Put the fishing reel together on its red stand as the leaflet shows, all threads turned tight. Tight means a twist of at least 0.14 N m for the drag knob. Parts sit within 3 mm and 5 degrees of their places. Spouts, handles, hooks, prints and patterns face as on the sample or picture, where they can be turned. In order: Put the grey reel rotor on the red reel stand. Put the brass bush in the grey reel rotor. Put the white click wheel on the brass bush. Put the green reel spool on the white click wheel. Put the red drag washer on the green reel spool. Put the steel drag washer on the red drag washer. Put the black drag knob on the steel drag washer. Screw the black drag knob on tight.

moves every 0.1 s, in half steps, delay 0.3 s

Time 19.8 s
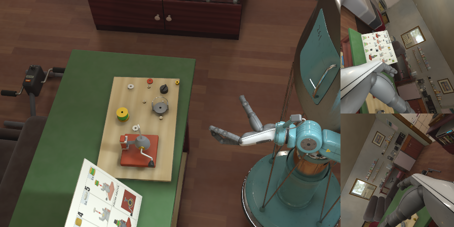C556 R528761548439487422422530555096t515488623i521606624m504606625e636747535 L525743413431483571571463560096t515512623i521394624m504394625e643752374

hold
B500500504
B500500513
B500500526
B500500539
B500500550
B500500559
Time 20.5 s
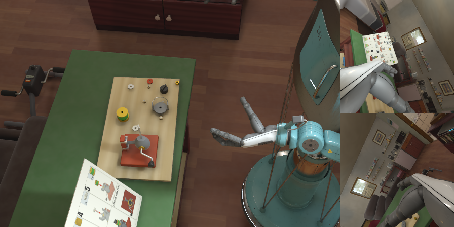C556 R524761544443487419420530552096t515488623i521606624m504606625e632747535 L526743409428483568568463563096t515512623i521394624m504394625e646752375

B500500566
B500500570
B500500572
B500500572
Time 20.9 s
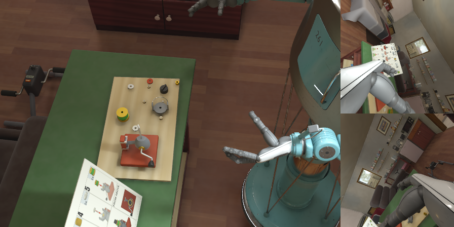C556 R509761526458487410412530537096t515488623i521606624m504606625e617747537 L535743393418483554556463574096t515512623i521394624m504394625e659752381

B500500570
B500500564
B500500557
B500500548
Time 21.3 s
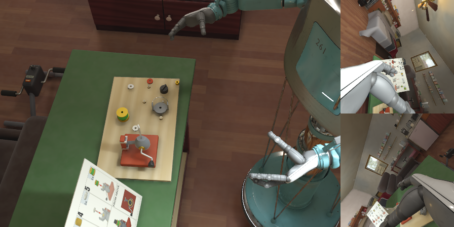C556 R494761500479487403406530516096t515488623i521606624m504606625e597747534 L549743376408483534538463585096t515512623i521394624m504394625e673752392

B500500537
B500500524
B500500511
hold
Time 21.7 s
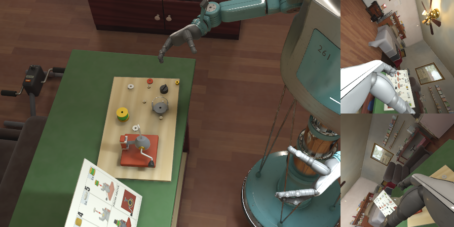C556 R487761481494487401405530502096t515488623i521606624m504606625e584747530 L561743367403483520525463590096t515512623i521394624m504394625e681752402

hold
hold
hold
hold
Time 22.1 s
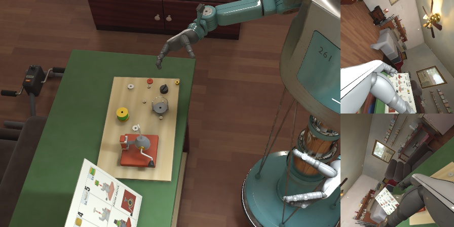C556 R487761478496487401405530500096t515488623i521606624m504606625e583747530 L562743366403483518523463590096t515512623i521394624m504394625e682752403

R500506500e502510492 L500506500e496506512
R500520500e503530479 L500520500e490520529
R500536500e503548472 L500538500e487534536
R500550500e502556470 L500550500e488542534
R500554500e500556473 L500554500e488542528
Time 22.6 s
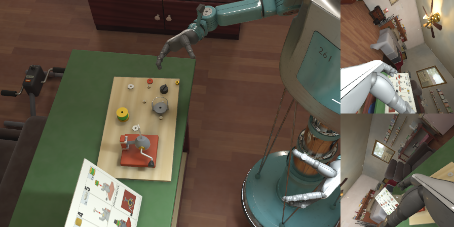C556 R487763479496487401405530500096t515488623i521606624m504606625e583749528 L563745366403483518523463590096t515512623i521394624m504394625e681753406

R498548499e499552479 L500548500e490542520
R500544500e499548484 L500542500e492540516
R500540500e501546485 L500540500e491538518
R500534500e500544487 L500536500e490538520
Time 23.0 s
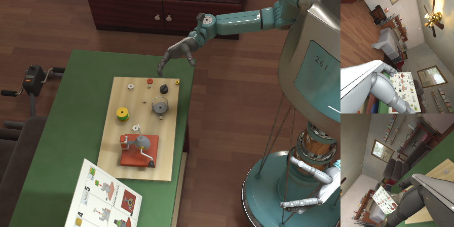C556 R487774478496487401405530500096t515488623i521606624m504606625e583761522 L562756366403483518523463590096t515512623i521394624m504394625e679762412

R500524500e503540490 L500524500e488536521
R500508500e502524492 L500508500e489520517
R500500500
hold
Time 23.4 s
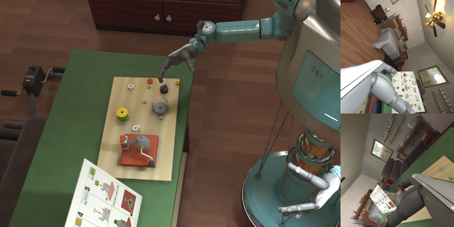C556 R487781478496487401405530500096t515488623i521606624m504606625e583771519 L562763366403483518523463590096t515512623i521394624m504394625e677770416

hold
hold
hold
Ri499500500m500496500
Ri497500500m500476497
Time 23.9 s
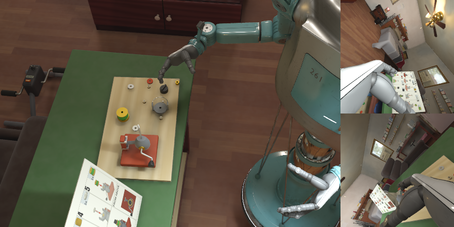C556 R487781478496487401405530500096t515488623i521606624m504606625e583771519 L562763366403483518523463590096t515512623i521394624m504394625e676771417

Ri496500500m501449480
Ri495500500m502444456
Rm502464456
Rm501486471
hold
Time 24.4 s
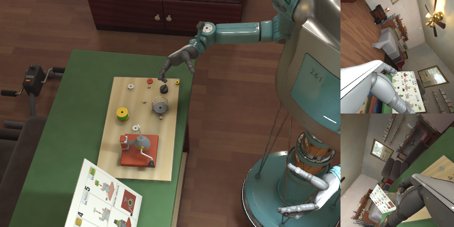C556 R487781478496487401405530500084t515488623i518605624m505569616e583771519 L562763366403483518523463590096t515512623i521394624m504394625e676771417

Rm500498494
hold
R498502499504500502500t500504501i500490501m500500497
R494510495512496504500t500510502i500490502e491492522
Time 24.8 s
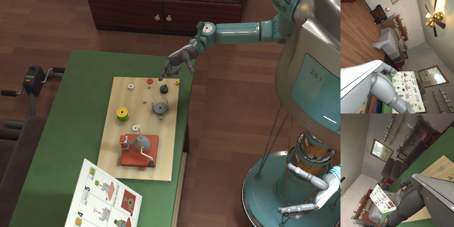C556 R487781478496487401405530500072t515488623i515605624m506544578e583771519 L562763366403483518523463590096t515512623i521394624m504394625e676771417

R488520488521494506500t500511501i500491501e480486537
R484534483536490509500t500506500i500494500
R478542480547488512500t500503500
R471544481555488516500t500504500
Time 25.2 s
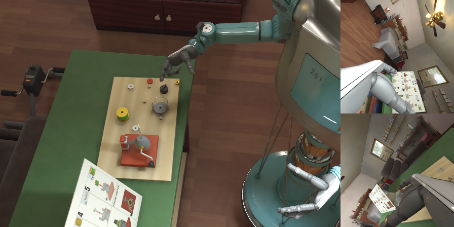C556 R486783478498493400404528500061t515494625i515597625m506543574e581770523 L563763366403483518523463590096t515512623i521394624m504394625e676771417

R467544486556488517500t500509501i500493501m500500499
R467540495556488517500t500501500i500499500m501500500
R464536505556490519500t500501500i500501500
R461532512556492519500m500500501
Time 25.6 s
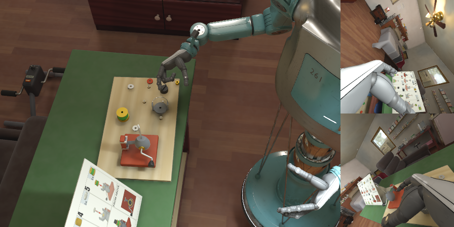C556 R481793474505527404402519500052t515500625i515591625m506544574e572767529 L562763366403483518523463590096t515512623i521394624m504394625e676771417

R462532514551494519500
R467540513539494515500
R478546509529496510500
R488540505515500505500
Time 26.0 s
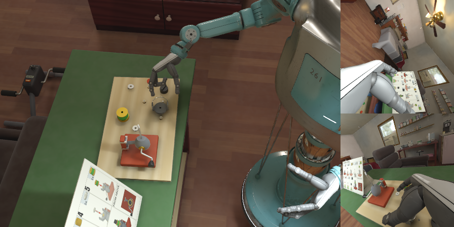C556 R473802476506564423400506498050t515503625i515591625m506544574e563763534 L562763366403483518523463590096t515512623i521394624m504394625e676771417

R496528503505500503500
R502514501502500501500
hold
R500500500
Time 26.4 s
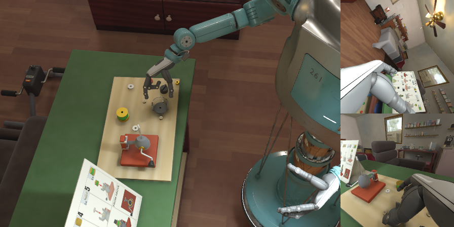C556 R469811478503576435400500496050t515503625i515591625m506544575e560764532 L562763366403483518523463590096t515512623i521394624m504394625e676771417

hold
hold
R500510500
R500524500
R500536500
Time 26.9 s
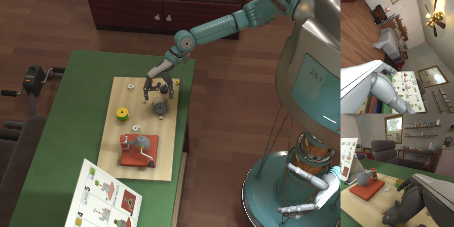C556 R469812478502577436400500496050t515503625i515591625m506544575e560764532 L562763366403483518523463590096t515512623i521394624m504394625e676771417

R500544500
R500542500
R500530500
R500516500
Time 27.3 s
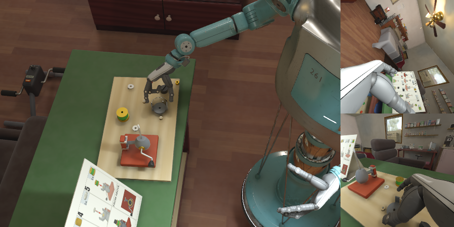C556 R469819478502577436400500496050t515503625i515591625m506544575e559766530 L562763366403483518523463590096t515512623i521394624m504394625e676771417

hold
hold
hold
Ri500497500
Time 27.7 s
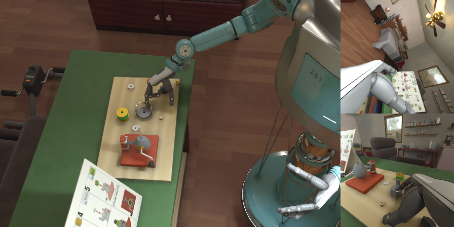C556 R469823478502577436400500496050t515503625i515592625m506544575e559767528 L562763366403483518523463590096t515512623i521394624m504394625e676771417

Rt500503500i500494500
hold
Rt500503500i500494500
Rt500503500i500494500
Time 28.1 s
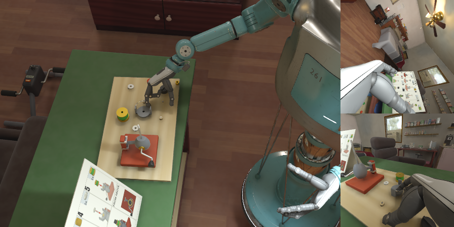C556 R469823478502577436400500496048t515503625i515589625m506544575e559767528 L562763366403483518523463590096t515512623i521394624m504394625e676771417

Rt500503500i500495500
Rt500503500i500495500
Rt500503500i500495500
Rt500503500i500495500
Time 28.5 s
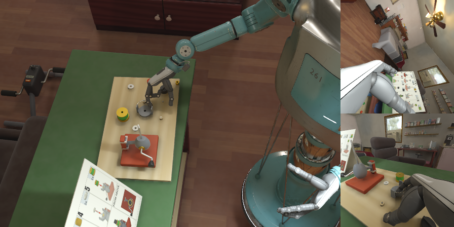C556 R469823478502577436400500496041t515507625i515582625m506544575e559767528 L562763366403483518523463590096t515512623i521394624m504394625e676771417

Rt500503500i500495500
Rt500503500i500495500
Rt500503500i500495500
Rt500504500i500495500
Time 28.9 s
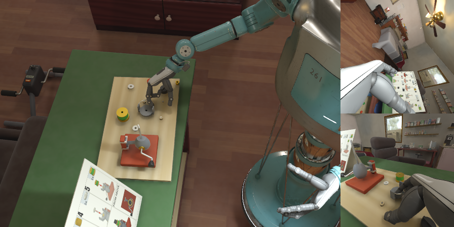C556 R469823478502577436400500496035t515510625i515577625m506544575e559767528 L562763366403483518523463590096t515512623i521394624m504394625e676771417

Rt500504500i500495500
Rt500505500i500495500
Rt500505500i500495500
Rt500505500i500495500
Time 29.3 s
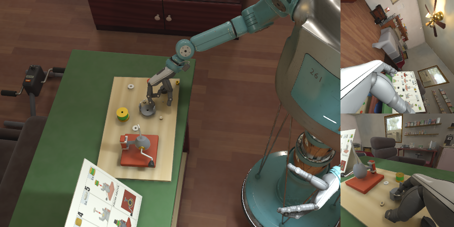C556 R469823478502577436400500496029t515514625i516571625m506544575e559767528 L562763366403483518523463590096t515512623i521394624m504394625e676771417

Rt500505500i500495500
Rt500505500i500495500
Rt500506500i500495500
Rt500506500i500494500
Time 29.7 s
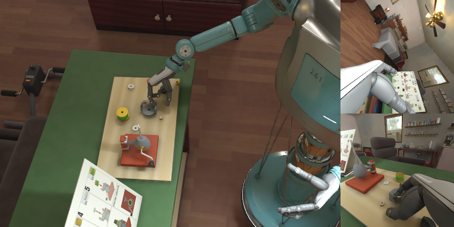C556 R469823478502577436400500496020t515520625i516566626m506544575e559767528 L562763366403483518523463590096t515512623i521394624m504394625e676771417

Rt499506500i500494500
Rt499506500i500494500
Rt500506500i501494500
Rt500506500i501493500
